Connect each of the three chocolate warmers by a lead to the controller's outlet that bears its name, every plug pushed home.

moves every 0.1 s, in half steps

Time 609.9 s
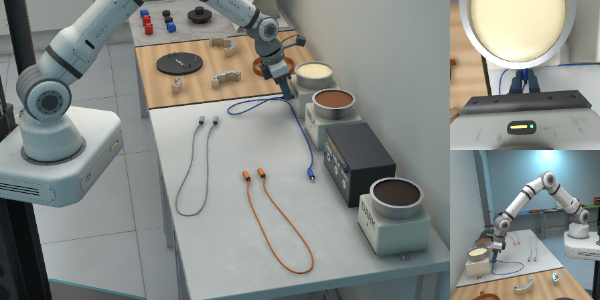C533 R538763725532594506519499402013e451652690

R499500498
R497500499
hold
hold
R497500499500502500520
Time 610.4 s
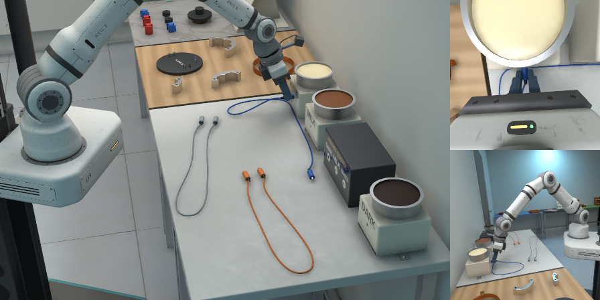C533 R538763725534594506519500402013e451651690

hold
hold
hold
hold
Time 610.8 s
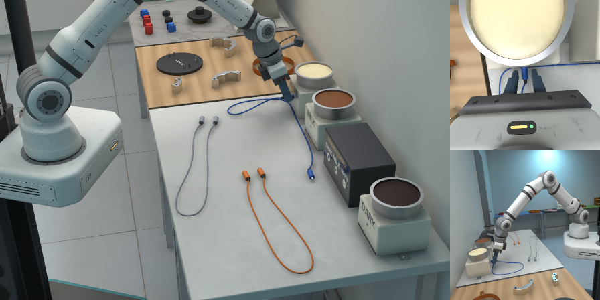C533 R538763725534594506518500402032e451651690

hold
hold
hold
R486484497
R473468491500500500540
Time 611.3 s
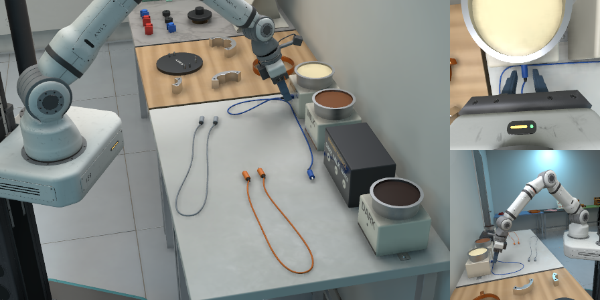C533 R536761725534594506518500402033e450650689

R459450481500504500540
R455446467500512500540
R474462436501530502540
R496484408501548502540
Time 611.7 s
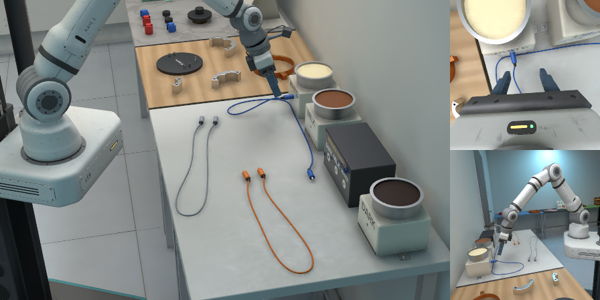C533 R529752715535594501503500400067e441641684

R509498395500556500535
R511500394500558500500
R509498395500558500500
R511500394500558500500
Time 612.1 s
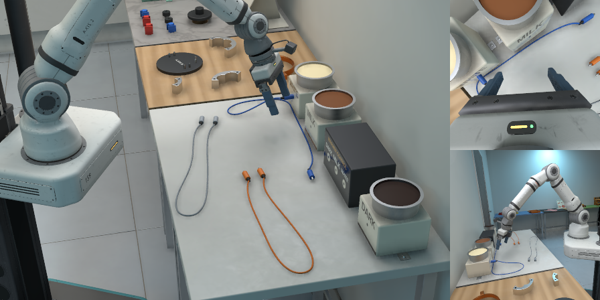C533 R531752692532594487461501408097e442639677

R509500395498558501500
R509500395498558501500
R509500395500558500500
R507500396499558498500
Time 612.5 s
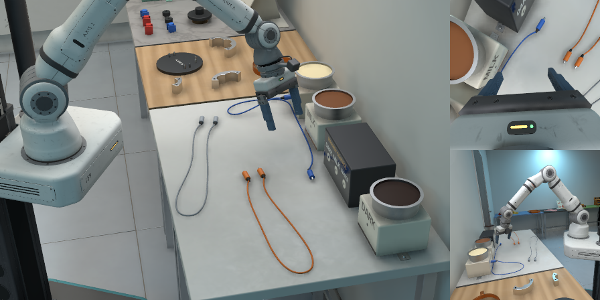C533 R532752669523594475426501433097e445640670

R506498397499558498500
R507500396500558500500
R508506398500556500500
R512514403498554501500
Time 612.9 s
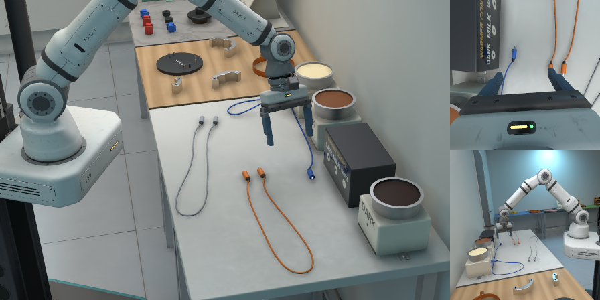C533 R534753647511594468405501469097e450643662

R514532429498540501500
R516548459500524500500
R514546484499512498500
R510534496
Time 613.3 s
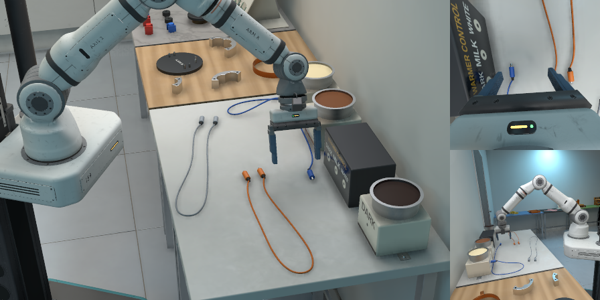C533 R537762639505594466401500486097e458651658

R504516502
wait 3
R500500500
hold
hold
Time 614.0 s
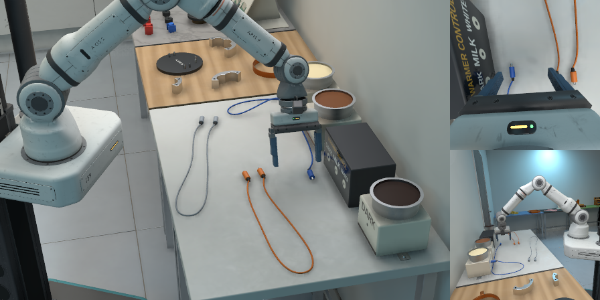C533 R537763639505594466401500486097e459652658

R500514500
R500528500
R500538500501500502500
R500536500
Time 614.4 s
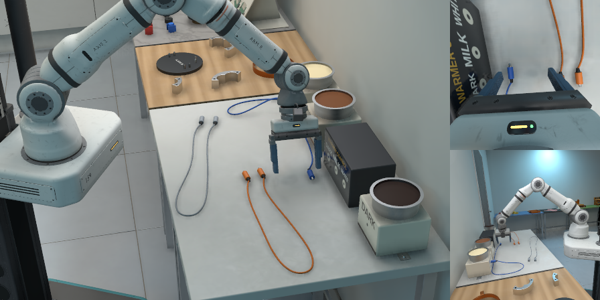C533 R537769639505594466401500486097e461655658

R499528498
R500516500
R500506500
R500502500
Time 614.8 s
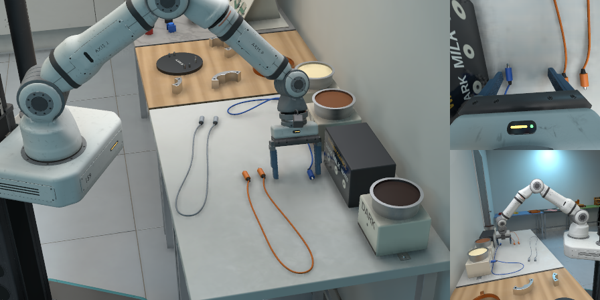C533 R537772639505594466401500486097e463657658

R500500500500500500460
R500500500500500500460
R498500501500500500460
R498500501500500500460
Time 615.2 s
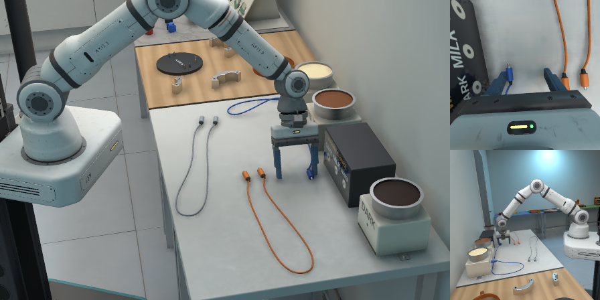C533 R537772639505594466401500486076e463657658

R500498500500500500460
R500498500500500500460
R500500500500500500460
R500500500500500500460
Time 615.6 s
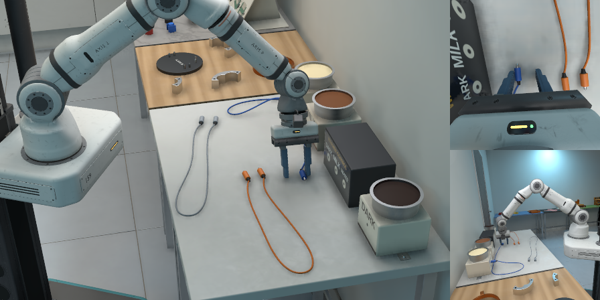C533 R537772639505594466401500486040e463657658

R500500500500500500460
R499500498500500500465
hold
hold
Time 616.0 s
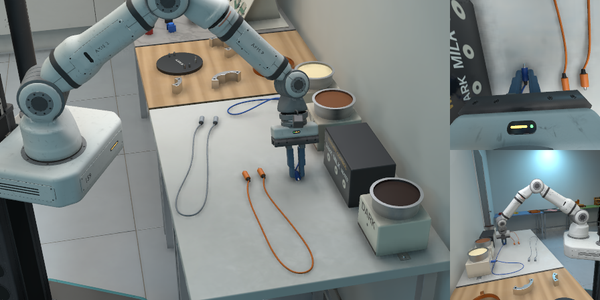C533 R537772639505594466401500486013e463657658

hold
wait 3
R501474494
R503450486500498500500
R506430472500486500500
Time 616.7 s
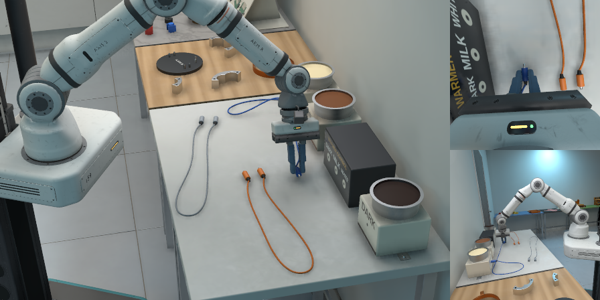C533 R537767638505594467401500485013e461655657

R508430464500472500500
R510448460500456500500
R510472463500444500500
R512488466500438500500
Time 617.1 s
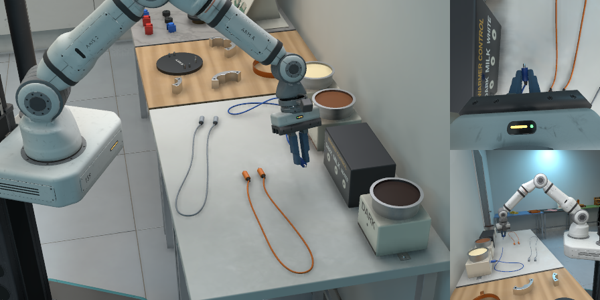C533 R539756630515594470410500456013e455647652

R510496467500438500500
R510500470500440500500
R508500471500438500500
R508500471500438500500
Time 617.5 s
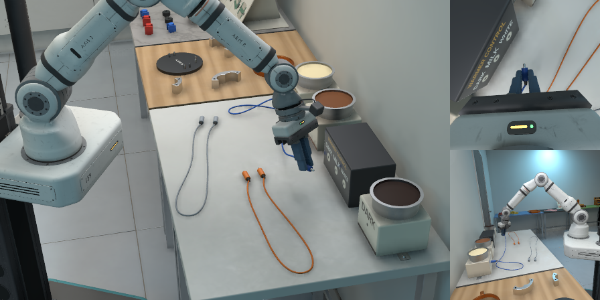C533 R541756623527594479439500421013e452645646

R508502471500438500500
R511504472500438500500
R512506474500438500500
R517508475500438500500
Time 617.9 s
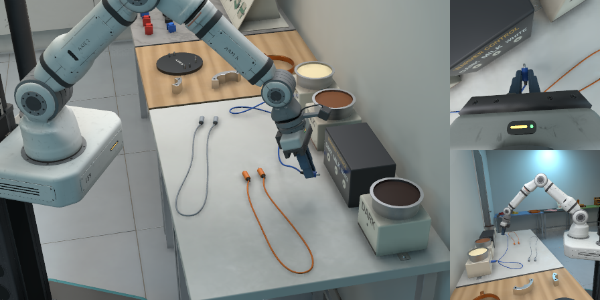C533 R543757618533594491474500404013e451646639

R524512478500440500500
R535522485500450500500
R541526493500464500500
R535522499497480499500
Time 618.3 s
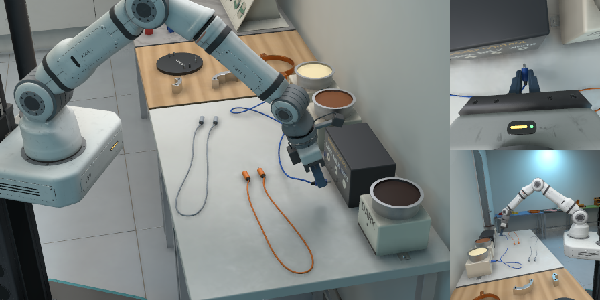C533 R549760614534594505512501401013e457654633

R524514504
R512506504
hold
hold
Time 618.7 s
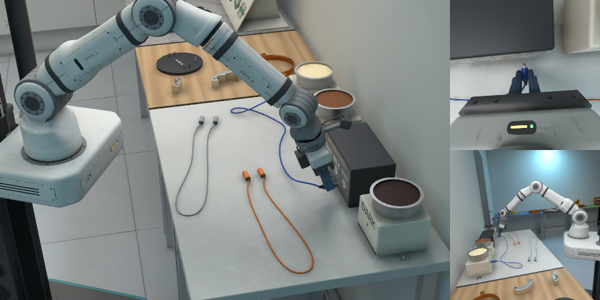C533 R554763614534594506518500402013e459657633

hold
hold
R500500500
R504500500501498502500
R509502499
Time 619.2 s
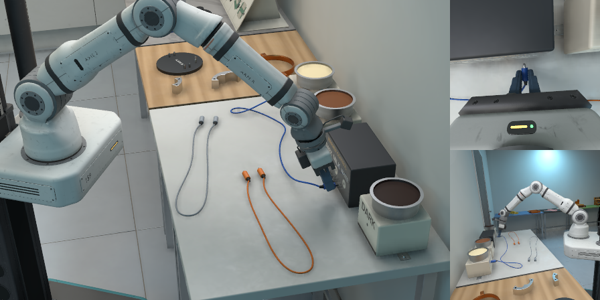C533 R554763614533594506519500402013e460657633

R511502498
R510500501
R511498502
R511498502
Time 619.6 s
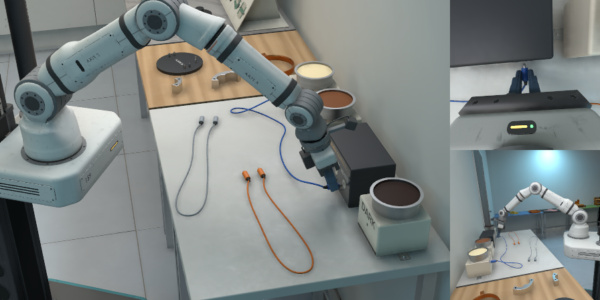C533 R556763614533594507519500402013e461659633

R511500502
R511500502
R514500503
R519500504
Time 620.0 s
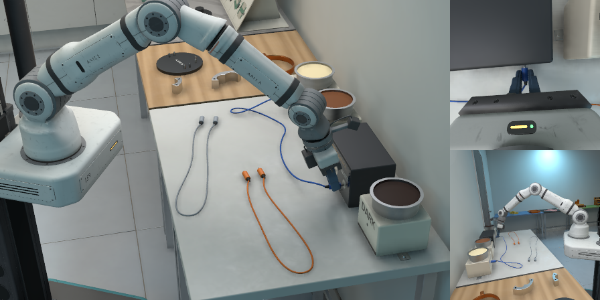C533 R557763614532595507519500402013e462661633

R523500507
R528502506
R527504504
R525504506
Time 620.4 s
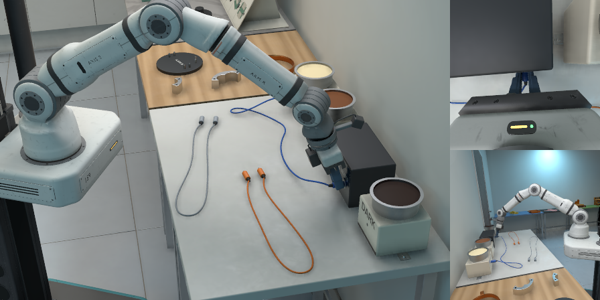C533 R560763615531595507519501402013e463662633

R525504506
R527504504
R506504501500500500500
R506504501501500497500
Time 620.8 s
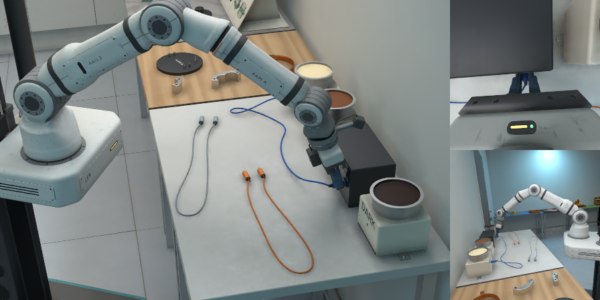C533 R560763615530595507519501402013e464663634

hold
hold
hold
hold
R502504499500500496500
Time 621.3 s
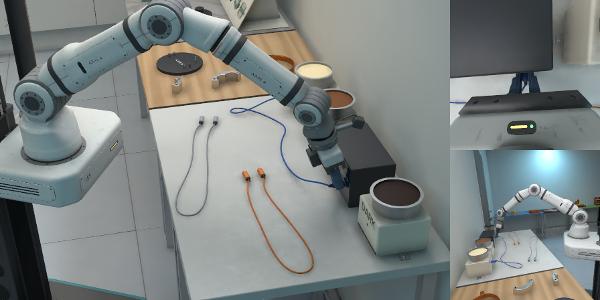C533 R560763615531595507519501402013e463662633

R497504499
R497504499501500497500
hold
hold
R500500500500500500500
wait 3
R500500500500500500520
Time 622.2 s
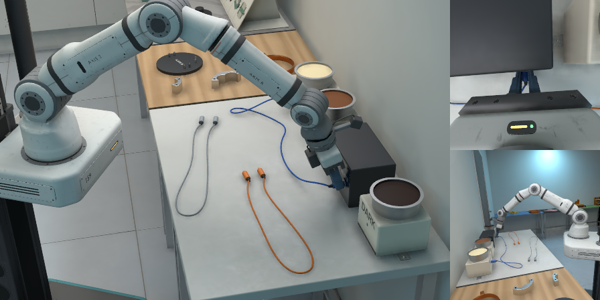C533 R560763615533594507519501402013e463661633

hold
hold
hold
hold
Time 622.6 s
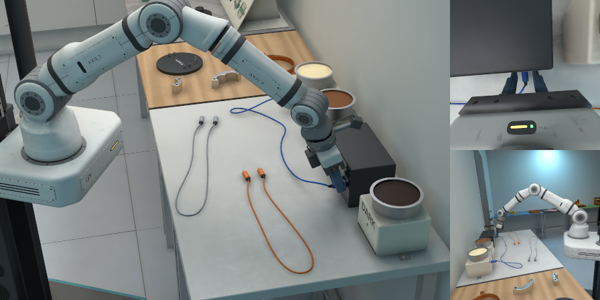C533 R560763615533594507519501402033e463661633

hold
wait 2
R490480499
R478464500500494500500
R463458509500476500500
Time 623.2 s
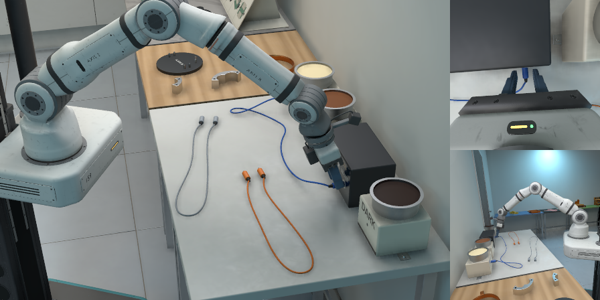C533 R558759615533594508521501402033e460658634

R454466520498458501500
R452480528498446501500
R452492533501442502500
R455500533501442502500
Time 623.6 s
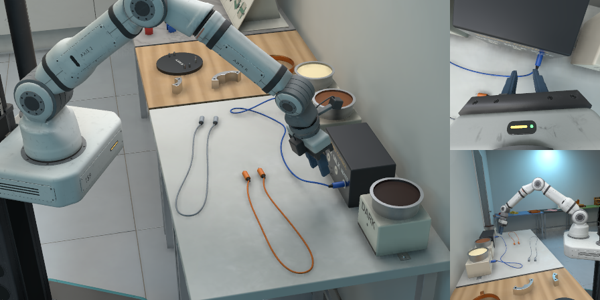C533 R548754620528594518554500416033e455651634

R455502533500442500500
R455498533500440500500
R454498532500440500500
R453500530501440502500
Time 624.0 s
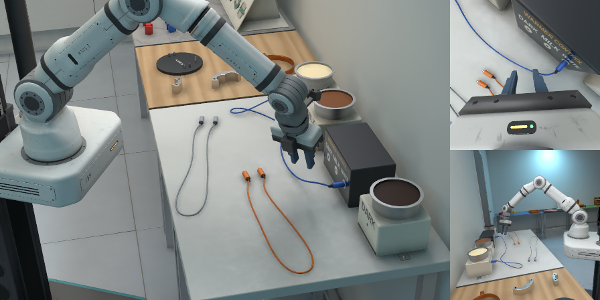C533 R540754627520594527582500442033e453649635

R451500531501440502500
R454500532500440500500
R453502530500442500500
R448506530501442502500
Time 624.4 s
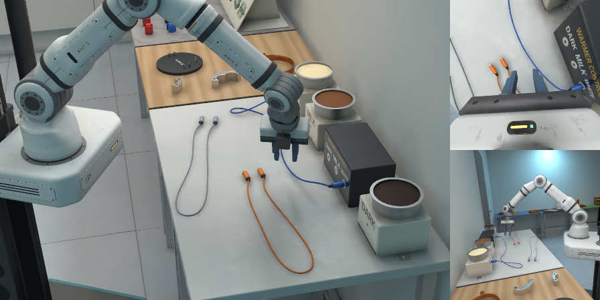C533 R528755634505594533599499488033e452647636

R447512532501442502500
R446524534500452500500
R451534531500466500500
R462532522500480500500
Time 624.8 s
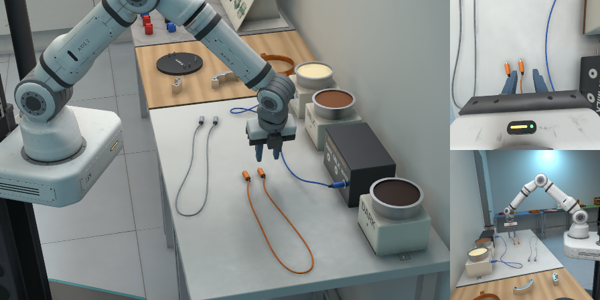C533 R517760641493594533597500523033e451646640

R477526512
R490514506
hold
hold
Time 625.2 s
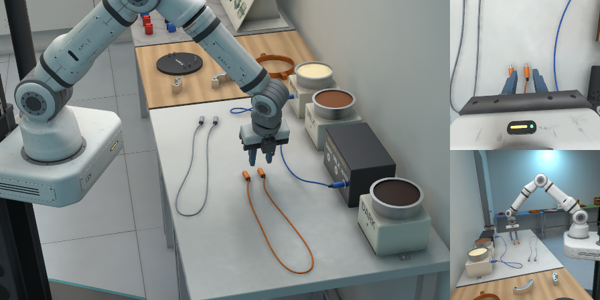C533 R514763643492594533597500526033e451646640

hold
hold
R503514498501498502500
R507530496501496502500
R507536496
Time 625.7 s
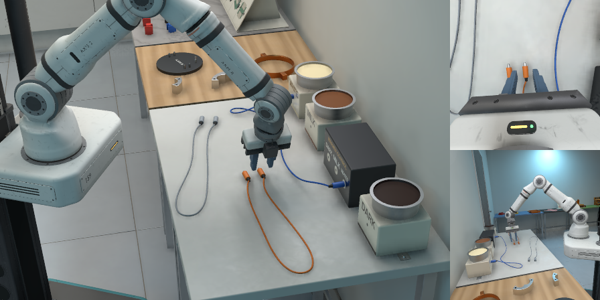C533 R515767643490594533596500528033e454648640

R503532498
R500524500
R500516500500500500500
R500508500
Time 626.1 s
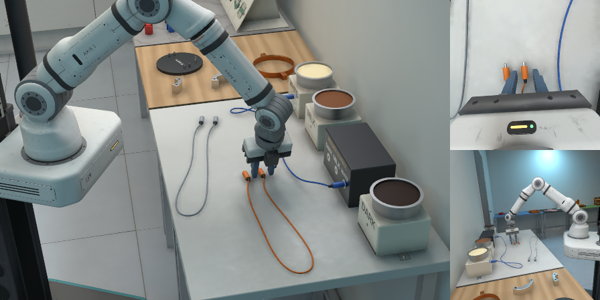C533 R515772642490594533596500528033e456652639

hold
hold
R500500500500500500467
hold
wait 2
